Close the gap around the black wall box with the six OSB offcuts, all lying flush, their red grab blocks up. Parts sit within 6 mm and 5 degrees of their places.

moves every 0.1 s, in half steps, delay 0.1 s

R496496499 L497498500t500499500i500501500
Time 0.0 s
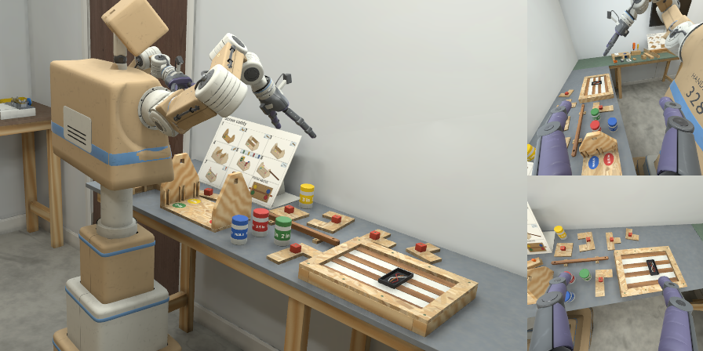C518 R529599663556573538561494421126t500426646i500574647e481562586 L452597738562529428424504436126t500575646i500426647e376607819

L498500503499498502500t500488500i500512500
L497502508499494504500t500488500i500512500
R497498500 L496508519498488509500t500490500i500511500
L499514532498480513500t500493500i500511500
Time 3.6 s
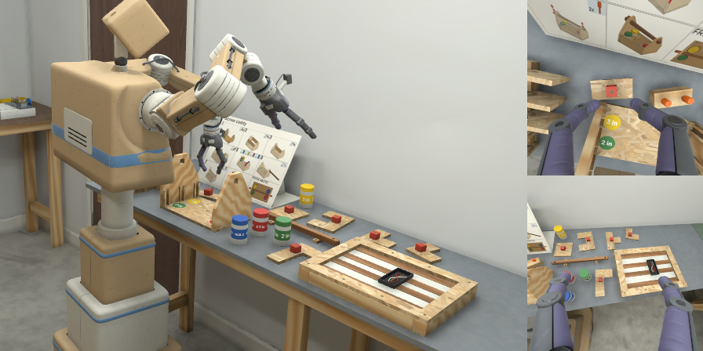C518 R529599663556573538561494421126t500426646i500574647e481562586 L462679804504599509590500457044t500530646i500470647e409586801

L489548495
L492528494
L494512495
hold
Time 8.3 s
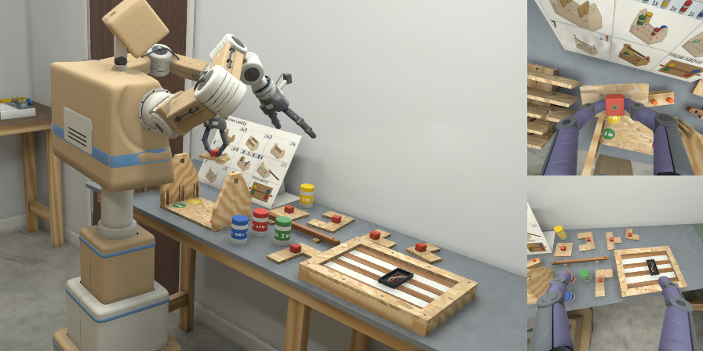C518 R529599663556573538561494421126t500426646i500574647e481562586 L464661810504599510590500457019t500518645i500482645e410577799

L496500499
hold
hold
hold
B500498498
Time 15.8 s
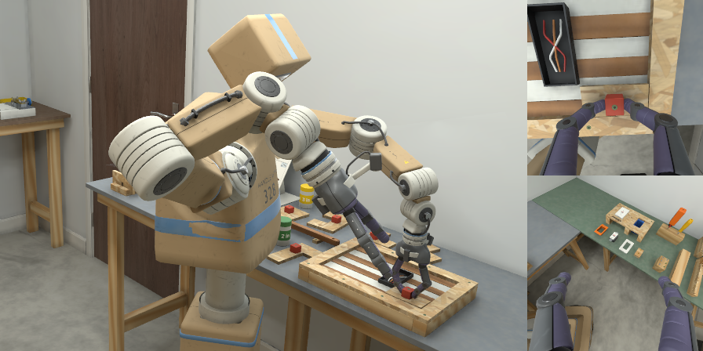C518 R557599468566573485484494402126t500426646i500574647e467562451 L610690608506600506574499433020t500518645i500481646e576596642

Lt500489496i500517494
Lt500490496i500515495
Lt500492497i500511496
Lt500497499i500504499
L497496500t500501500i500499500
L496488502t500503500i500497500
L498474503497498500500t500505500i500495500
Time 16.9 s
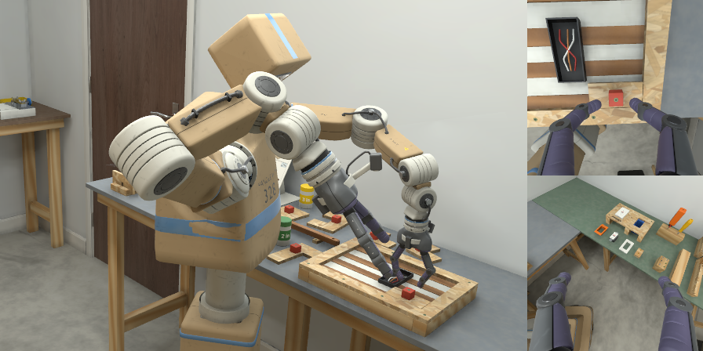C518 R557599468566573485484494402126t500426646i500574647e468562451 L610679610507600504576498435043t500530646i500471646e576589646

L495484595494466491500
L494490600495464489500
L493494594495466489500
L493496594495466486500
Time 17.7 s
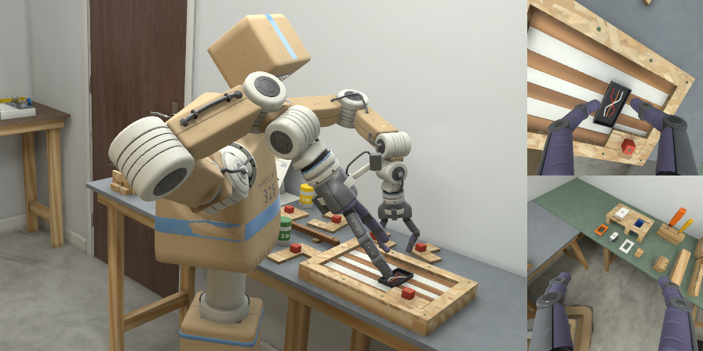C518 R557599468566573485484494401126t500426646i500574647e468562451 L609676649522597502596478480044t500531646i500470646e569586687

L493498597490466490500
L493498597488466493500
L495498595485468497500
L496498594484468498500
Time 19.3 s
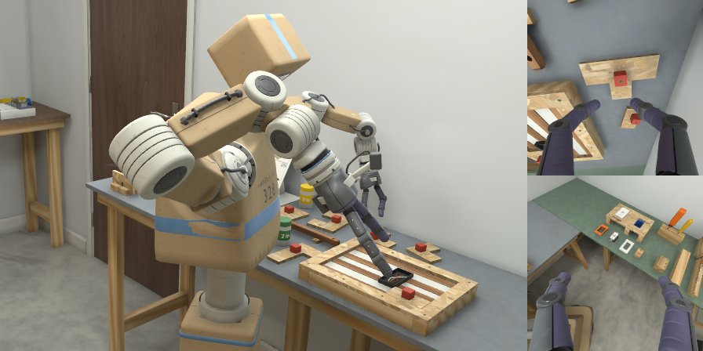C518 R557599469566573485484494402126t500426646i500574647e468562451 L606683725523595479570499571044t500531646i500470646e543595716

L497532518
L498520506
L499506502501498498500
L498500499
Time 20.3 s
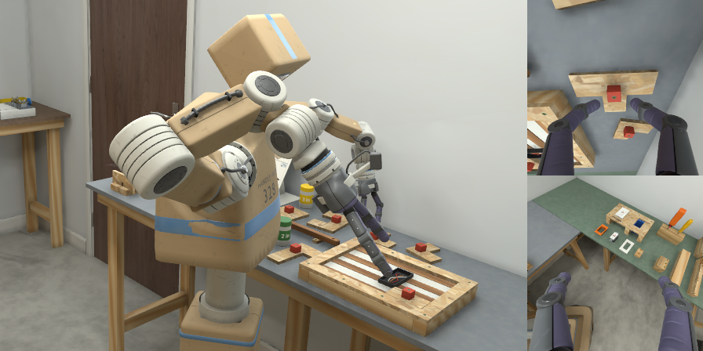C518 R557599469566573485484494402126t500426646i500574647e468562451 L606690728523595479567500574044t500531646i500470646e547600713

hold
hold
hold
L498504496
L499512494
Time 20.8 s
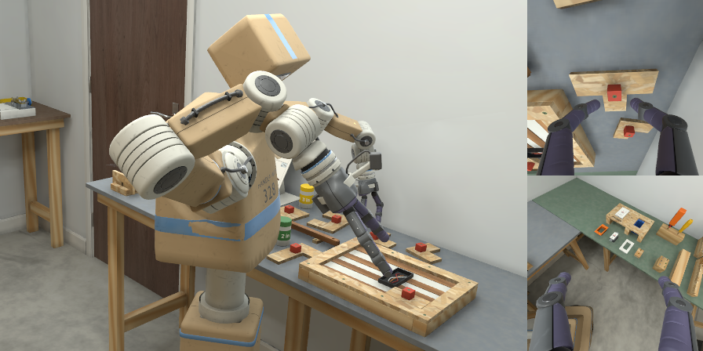C518 R557599469566573485484494402126t500426646i500574647e468562451 L606689728523595479567500574044t500531646i500470646e547600713

L503524492
L504532491
L504532491
L506526492t500495500i500505500e513516485
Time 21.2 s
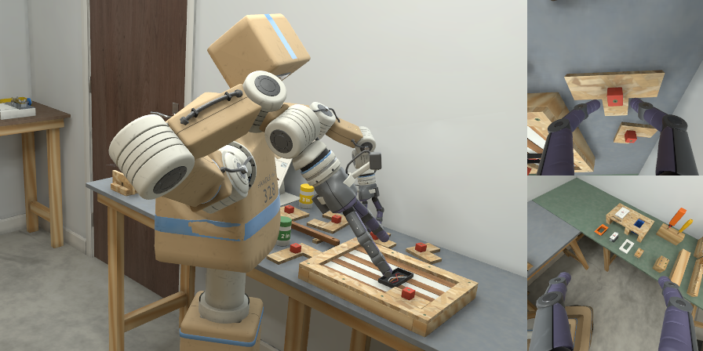C518 R557599468566573485484494402126t500426646i500574647e468562451 L607695727523595479567500574044t500531646i500470646e549603711

L504516495t500489500i500511500
L501508496t500489500i500511500
hold
Lt500495498i500508497
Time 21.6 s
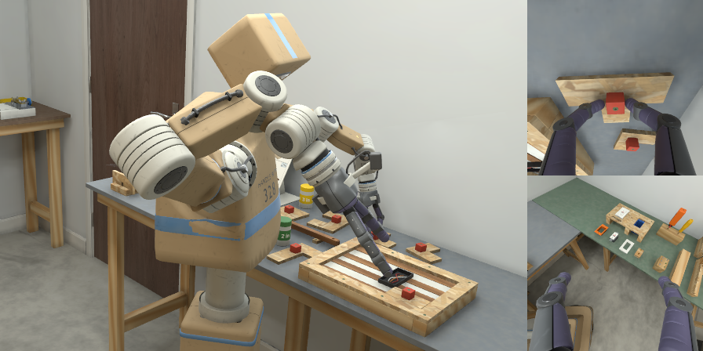C518 R557599468566573485484494402126t500426646i500574647e468562451 L608699726523595479567500574026t500521646i500478646e550606709

Lt500488495i500519492
Lt500479490i500531484
Lt500478490i500531484
Lt500477490i500532484
L498494499
L498484499
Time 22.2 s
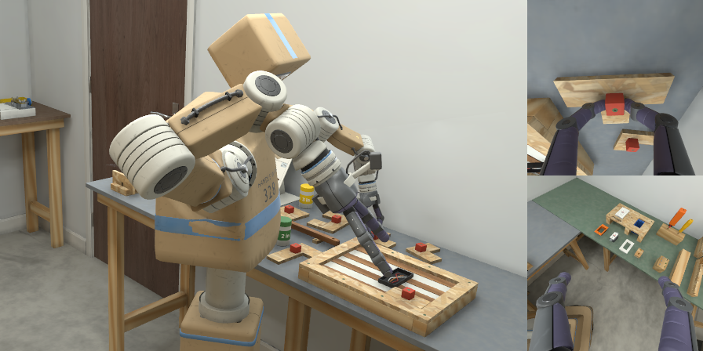C518 R557599469566573485484494402126t500426646i500574647e468562451 L608699726523595479567500574019t500518645i500482645e550606709

L497472498t500478490
L496448499
L495430494499498502500
L488432469499486502500
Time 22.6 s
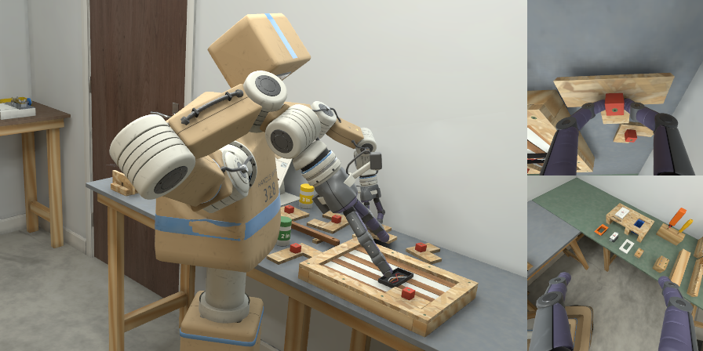C518 R557599469566573485484494402126t500426646i500574647e468562451 L608692726523595480567500575019t500518645i500482645e549602711

L482442440500472500500
L477462416500460500500
L474480399500452500500
L473490391500450500500
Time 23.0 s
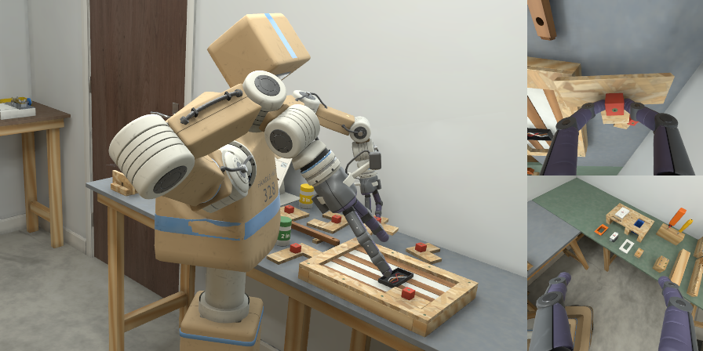C518 R556599469566573485484494402126t500426646i500574647e468562451 L605682713527595486548499588019t500518645i500482645e537595720

L473494388498450499500
L472498390497448500500
L472498393497448500500
L472498396499450502500e567504462
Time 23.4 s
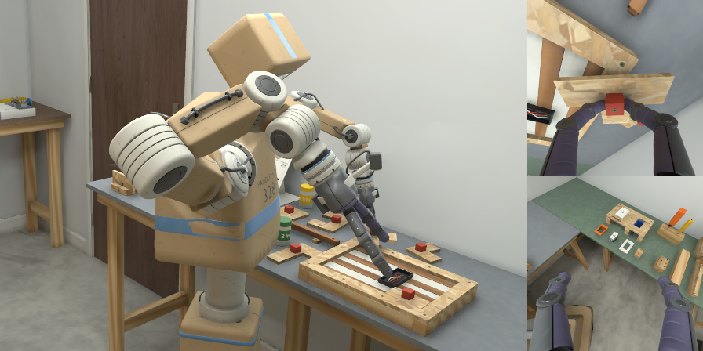C518 R557599468566573485484494402126t500426646i500574647e468562451 L600682690531595497512499599019t500518645i500482645e535595721

L472498393499448502500e586502447
L473496391500448500500e603496424
L473496391500448500500e610486400
L473496391500446500500e612472374
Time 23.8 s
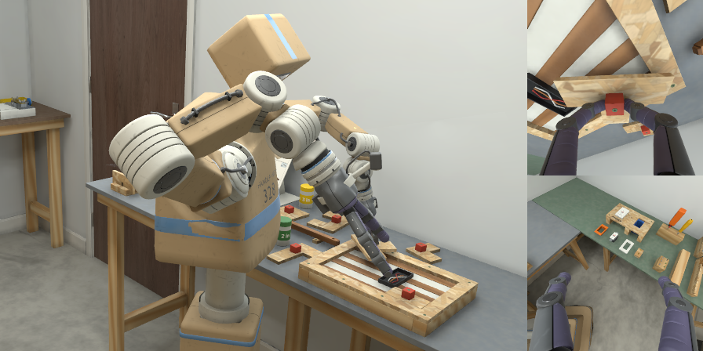C518 R557599468566573484484494402126t500426646i500574647e468562451 L594682668530595508476499597019t500518645i500482645e552596710

L474498394499446502500e599460354
L473500398499448502500e576456345
L474502404500450500500e553462346
L477504419500458500500e530470371
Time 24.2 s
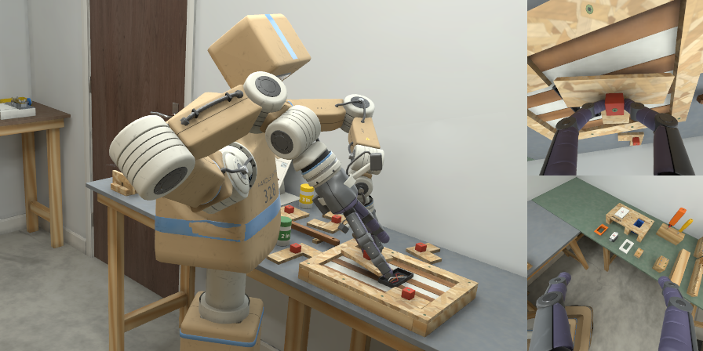C518 R557599468566573485484494402126t500426646i500574647e468562451 L589682646525595519442499581019t500518645i500482645e572589680

L481508434500466500500e515478392
L488508462498480499500e504492436
L493508480497488500500
L495504494
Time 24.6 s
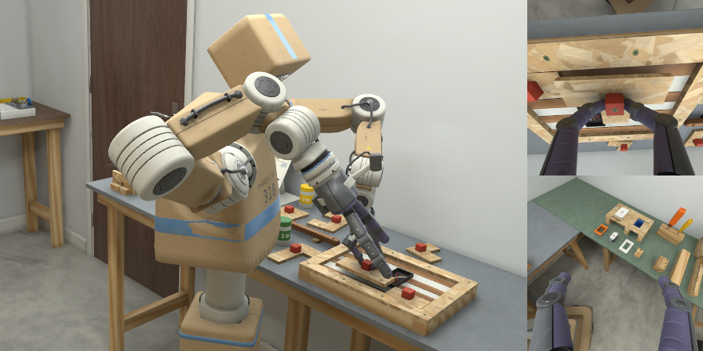C518 R557599468566573485484494402126t500426646i500574647e468562451 L586684634521595524426499567019t500518645i500482645e577584657

hold
hold
hold
hold
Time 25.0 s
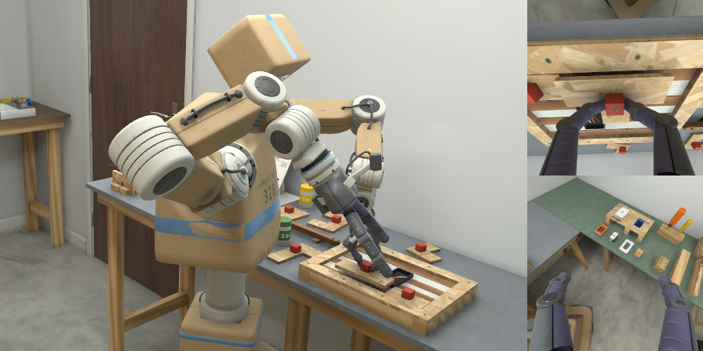C518 R557599468566573485484494402126t500426646i500574647e467562451 L586685633520595524425499566019t500518645i500482645e577585657

L499498502
L499498504
hold
L499498504
hold
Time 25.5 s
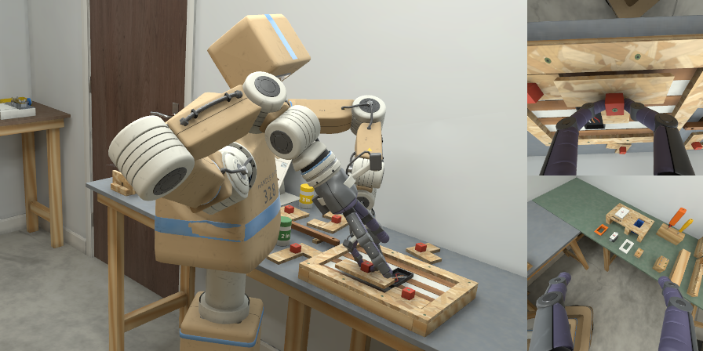C518 R557599468566573485484494402126t500426646i500574647e467562451 L586685633520595524425499566019t500518645i500482645e577585657

hold
L498504503
L498508503
L498510503
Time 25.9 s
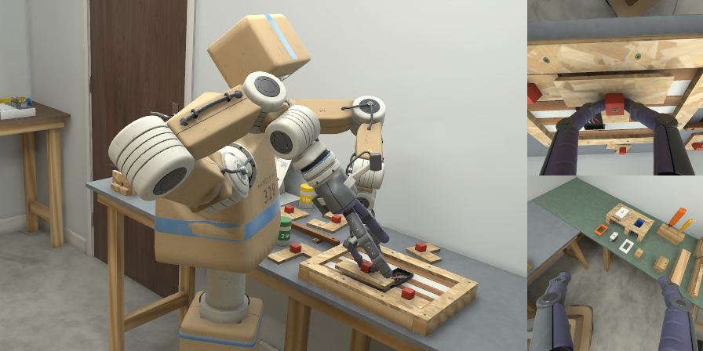C518 R557599468566573485484494402126t500426646i500574647e467562451 L586686634520595524425499566019t500518645i500482645e577585657

L496510502
L497510500
L498510499t500480491i500530486
L500510500t500483493i500526489
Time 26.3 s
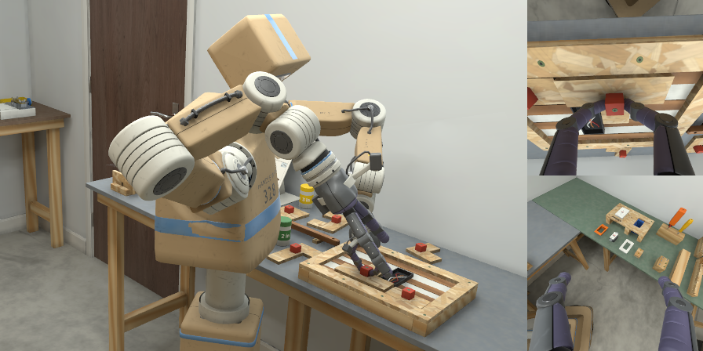C518 R557599468566573485484494402126t500426646i500574647e467562451 L586688633520595524425499566019t500518645i500482645e577588657

L500508500t500485494i500524490
Lt500486495i500522492
Lt500487495i500520492
Lt500488495i500519493
Lt500489496i500517494
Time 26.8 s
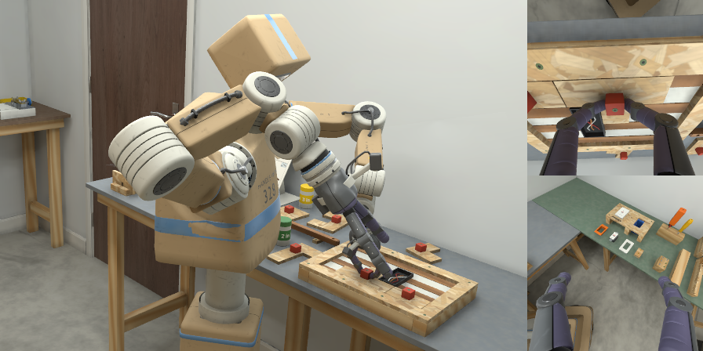C518 R557599468566573485484494402126t500426646i500574647e467562451 L586690633520595524425499566021t500519645i500481646e577589656

Lt500492497i500513496
Lt500497499i500504499
L498496503t500501500i500499500
L498488503t500503500i500497500
L499476502t500505500i500496500
L500454503t500510500i500490500
L505440511500502497500i500492500e495446511
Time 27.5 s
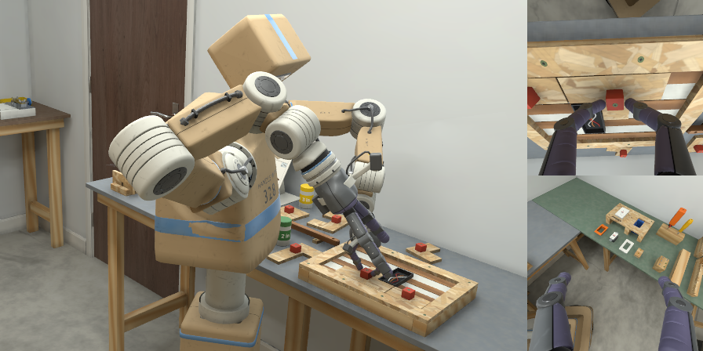C518 R557599468566573485484494402126t500426646i500574647e467562451 L586687633520595524425499566029t500524645i500478646e577587656

L523446537498504496500e490446540
L544464565497506498500e486464577
L557482584494508495500e480482599
L561490589490508493500e472494606
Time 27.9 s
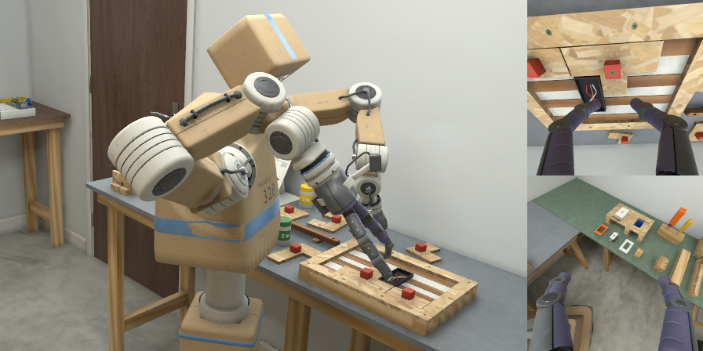C518 R557599468566573485484494401126t500426646i500574647e468562451 L593677642523595521427502569043t500531646i500471646e575578665

L561496587489508492500i500499501e465512608
L561496587490508490500e458528608
L559498588494510491500e457532592
L559498585498510493500e462530569
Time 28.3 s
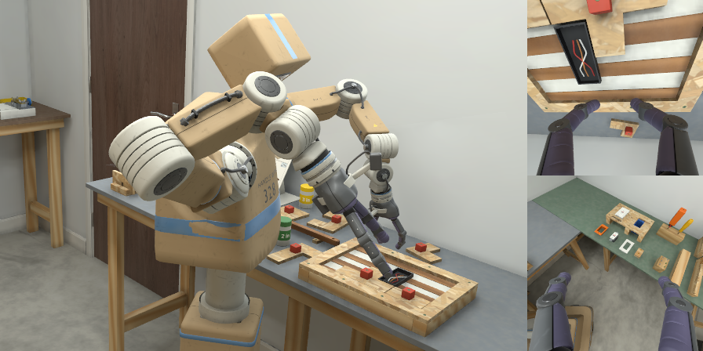C518 R557599468566573485484494401126t500426646i500574647e468562451 L606677660529595513432511572045t500531646i500470647e568579689

L559498585502508494500e471524546
L560498584505508496500
L561496582511510498500
L563498583516510499500
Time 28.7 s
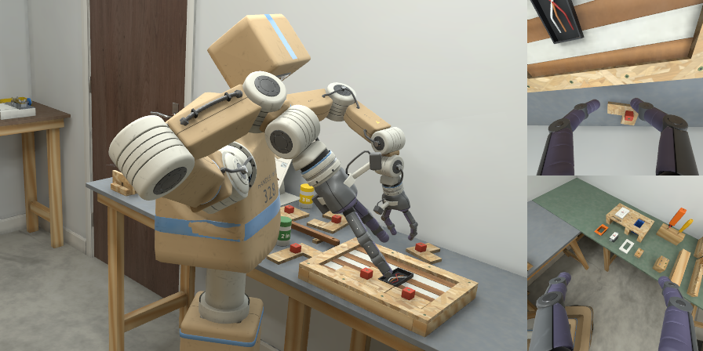C518 R557599468566573485484494401126t500426646i500574647e468562451 L619677678532594512437512577045t500531646i500470647e561584700

L561502582517508500500e516520482
L556510576516508499500
L551524569513508499500
L543536559508508499500
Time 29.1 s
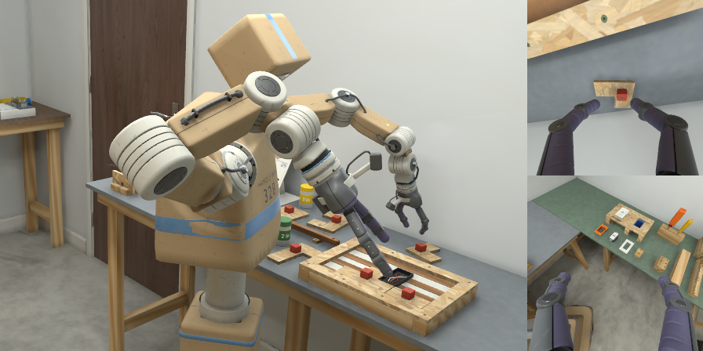C518 R557599468566573485484494402126t500426646i500574647e468562451 L633679696533592520442503581045t500531646i500470647e563588697

L531542542507506498500
L518542526
L507532510
L502520501
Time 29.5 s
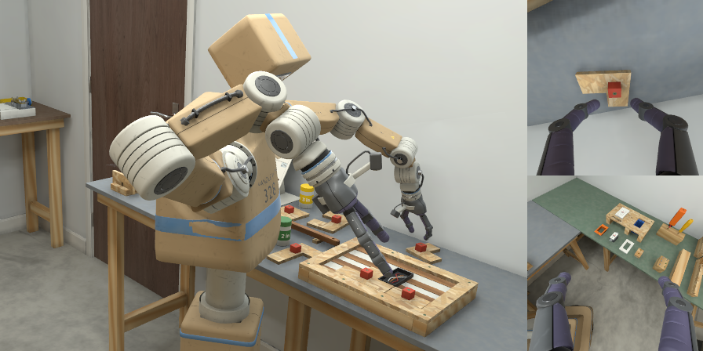C518 R557599468566573485484494402126t500426646i500574647e468562451 L639688704533591523444500583045t500531646i500470647e567596691

L498508499
hold
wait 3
L497496498
hold
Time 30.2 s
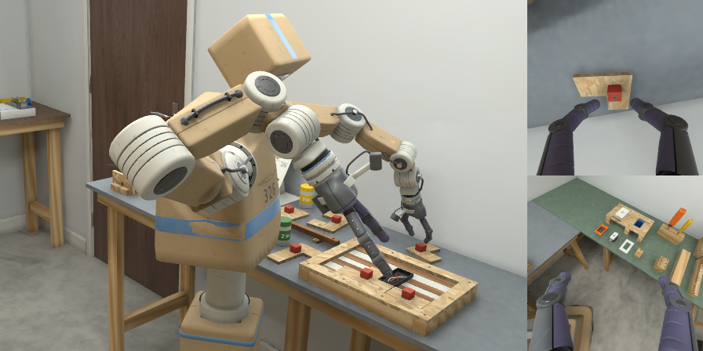C518 R557599468566573485484494402126t500426646i500574647e468562451 L639690704534591523444500583045t500531646i500470647e568598690

hold
hold
L499504502
L502512504
L505524506
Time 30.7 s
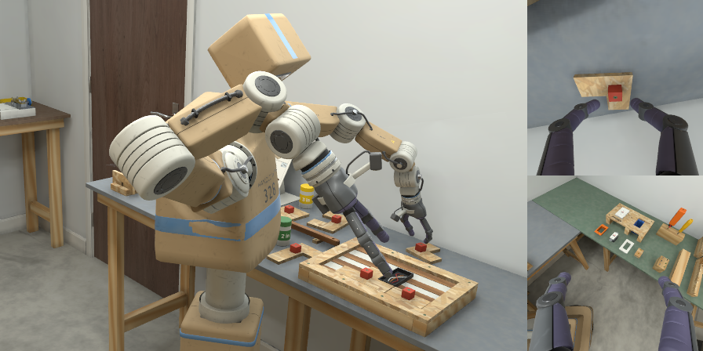C518 R557599468566573485484494402126t500426646i500574647e468562451 L639690704534591523444500583045t500531646i500470647e568598690

L510532507
L510530507
L507524508t500495501i500507500
L504516505t500489501i500513500
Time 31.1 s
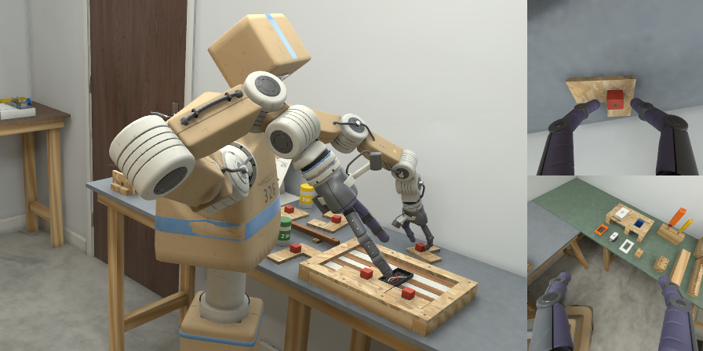C518 R557599468566573485484494402126t500426646i500574647e468562451 L642697705534591523444500583045t500531646i500470647e569605684

L502508501t500489500i500513499
Lt500497499i500503499
Lt500493497i500511496
Lt500485494i500522491
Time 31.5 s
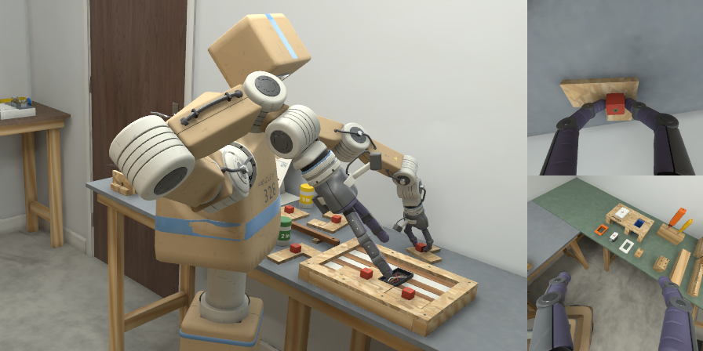C518 R557599468566573485484494402126t500426646i500574647e468562451 L643699706534591523444500583024t500521646i500480647e570610679

Lt500477490i500533483
Lt500477490i500533483
Lt500477490
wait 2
L494496501
hold
L494496501
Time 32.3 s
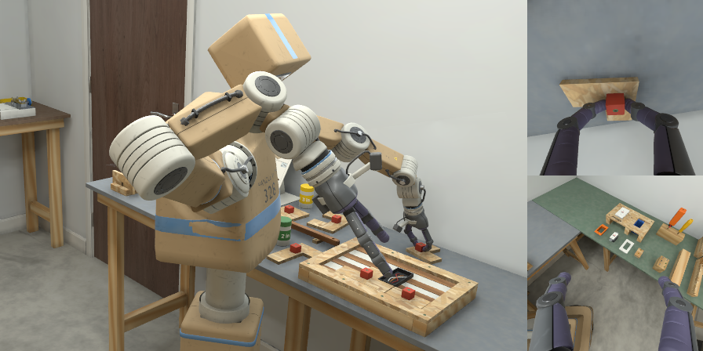C518 R557599468566573485484494402126t500426646i500574647e468562451 L643699706534591523444500583019t500519645i500483646e570610680

hold
hold
hold
L496486499
L493470500
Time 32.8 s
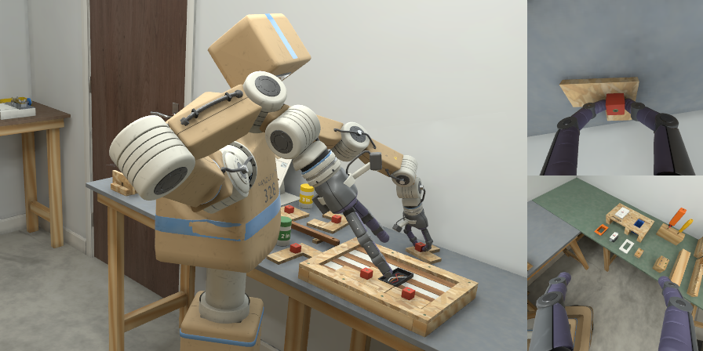C518 R557599468566573485484494402126t500426646i500574647e468562451 L643699706534591523444500583019t500519645i500483646e570609680

L485448494500506500500
L472434484500514500500
L451434469500524500500
L434444459497534500500
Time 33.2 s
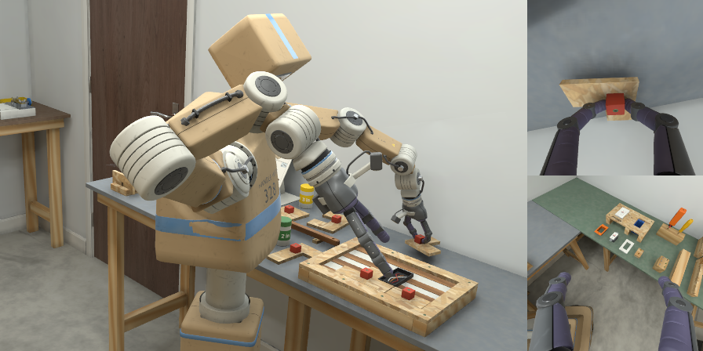C518 R557599468566573485484494402126t500426646i500574647e467562451 L640690704535591522448500586019t500519645i500483646e567599691

L425460453497538500500
L425480453499540502500
L427492451499540502500
L427498451499540502500
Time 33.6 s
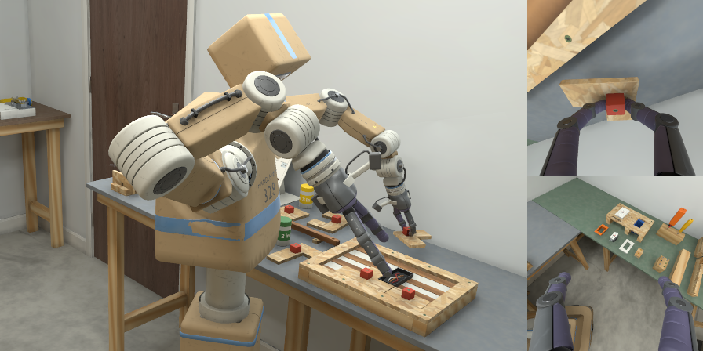C518 R556599468566573485484494402126t500426646i500574647e468562451 L626682695540591511473500596019t500519645i500483646e555590707

L424500452499540502500
L422498450499540502500
L425498450497540500500
L427498451497540500500
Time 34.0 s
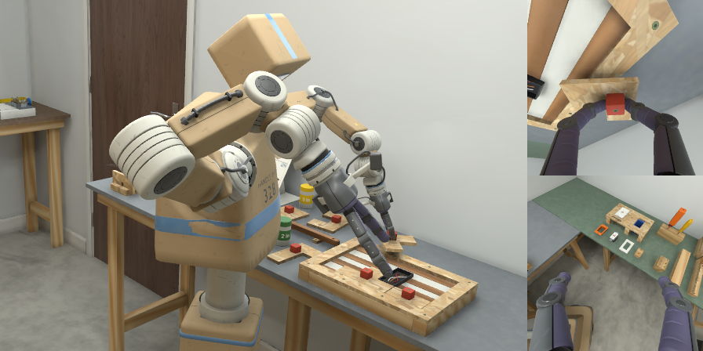C518 R557599468566573485484494402126t500426646i500574647e468562451 L610682684541591499501500600019t500519645i500483646e545590715

L424498452500540500500
L427498451500540500500
L427498451499540502500
L428498452497538500500
